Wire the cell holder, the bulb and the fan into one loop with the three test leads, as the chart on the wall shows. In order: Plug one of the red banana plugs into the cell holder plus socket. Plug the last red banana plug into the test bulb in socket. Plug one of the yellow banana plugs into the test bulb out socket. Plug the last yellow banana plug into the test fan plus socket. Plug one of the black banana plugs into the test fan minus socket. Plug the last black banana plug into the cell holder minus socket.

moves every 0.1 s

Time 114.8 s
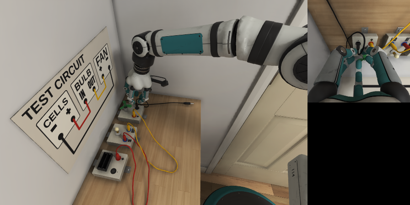C546 R480618374480598504410484459025t500482647i518494647m516520648r489516647l482494647e573535312

R515474502500508503500m494494499r503496500
R527480504501516505500m495495499
R531487504502522508500r501499500l501500500
R528495503502525510500
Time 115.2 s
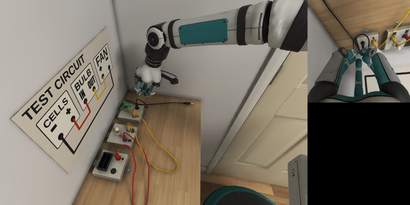C546 R491611376473596512405475482017t500484647i515495647m510514647r491513647l484495647e583525308

R524499503502526512500
R522500502502526513500
R521501502501526513500m500499500
R520501502500526513500
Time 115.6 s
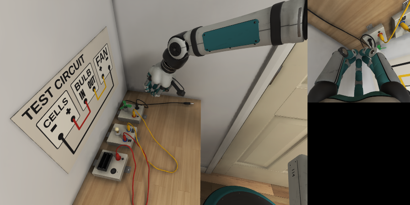C546 R499612377462589526411457518016t500484647i515495647m510513647r491513647l485495647e593517301

R519502502499526514500
R519502502497525514500
R519502502496525514500
R519501502494525513500
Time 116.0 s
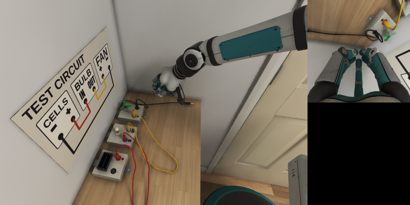C546 R507613379457582537435443550016t500484647i515495647m510513647r491513647l485495647e600512297

R518502502492525512500
R518502503490525511500
R518503503489525511500
R518502503489525511500
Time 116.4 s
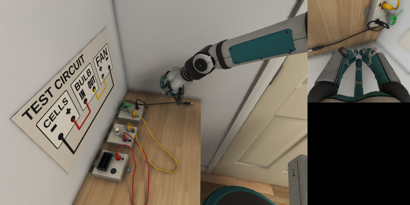C546 R514614380458581541468445577016t500484647i515495647m510513647r491513647l485495647e604511295

R518503502489525510500
R518503502489525510500
R517503503489526507500
R516503503489526504500
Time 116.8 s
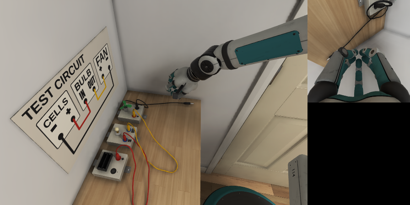C546 R521616381464583542507457590016t500484647i515495647m510513647r491513647l485495647e606510294

R516504502490527499500
R516503502491528496500
R515503503493528493500
R514504503494527491500
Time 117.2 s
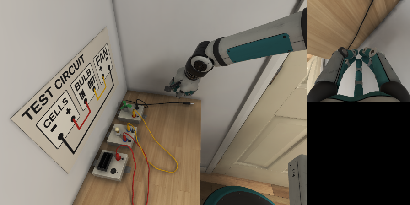C546 R528618383487590542540466585016t500484647i515495647m510513647r491513647l485495647e603511296

R514505502496527490500
R515505502498528489500
R516506503500528488500
R516507503501527488500
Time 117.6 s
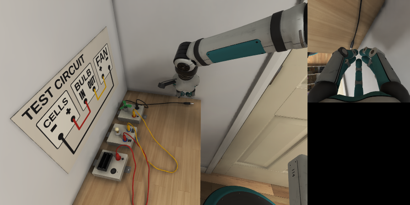C546 R535620384519590539565459564016t500484647i515495647m510513647r491513647l485495647e594516301

R517510503503527489500
R518514503505525490500
R516522502505520492500
R512527502504514495500
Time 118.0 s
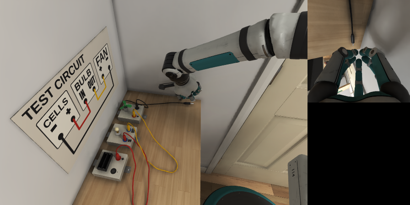C546 R542628385542584534576447538016t500484647i515495647m510513647r491513647l485495647e585523307

R507525501502507497500
R503519500501502499500
R501510499
hold
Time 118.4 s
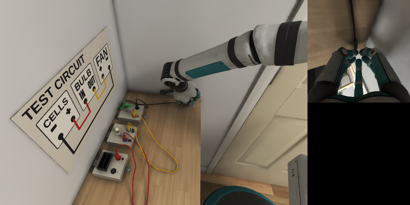C546 R543635385545583534576445534016t500484647i515495647m510513647r491513647l485495647e582527310

R501499500
hold
R501500500
R502506500
R503511499500499500500
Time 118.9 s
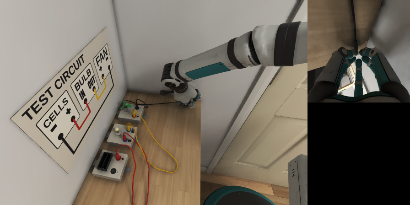C546 R544637385545583534576445534016t500484647i515495647m510513647r491513647l485495647e581528310

R503511499
R502508499
R501506500
R500505499
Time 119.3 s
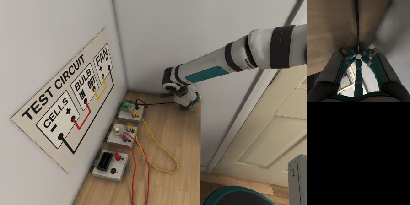C546 R544640385545583534576445535015t500485647i516497647m510513647r491513647l485495647e580529311

R499504496t500499500i499498500
R497502492
R494501487i498496500
R492501483t500496501i498495500
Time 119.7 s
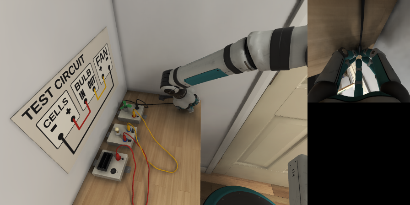C546 R542641381544583534576445534014t500486646i516498647m510513647r491513647l485495647e580529310

R493501483i498494500
R494501485t500496502
R495501489t500496502i498493500
R497501492
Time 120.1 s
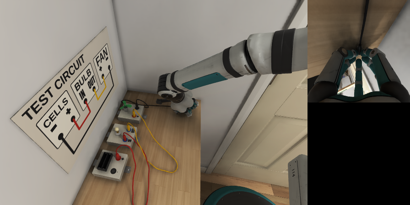C546 R539640376544583535576445534015t500486645i516498647m510513647r491513647l485495647e579528307

R499501495t500495503i498492500
hold
Rt500495503
Ri497492500
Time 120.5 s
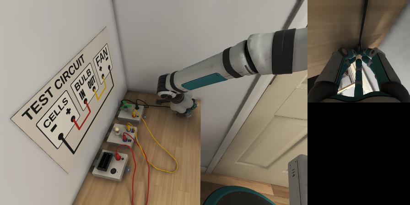C546 R539640376544583534576445534015t500485646i516496647m510513647r491513647l485495647e578528307

R501501499t500494503i497492499
R501498499
R501495499499500501500t500492502i498492499m500501500r499501500l499500500
R500493500496499505500t500489502i502492499m502504500r497504500l496498500
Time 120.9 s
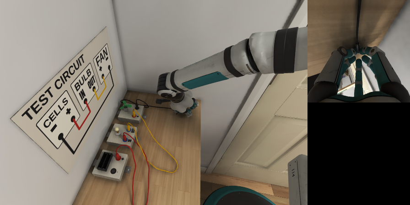C546 R539639375543584534577446535019t500480648i517491647m510513647r490513647l484495647e579527307

R500492501492498509500t500487500i505493498m505507500r495507500l492497500
R500491503487497514500t500489499i506495498
R499490504483497518500t500497499i506501500
R499492505482497518500t500504499i504505501
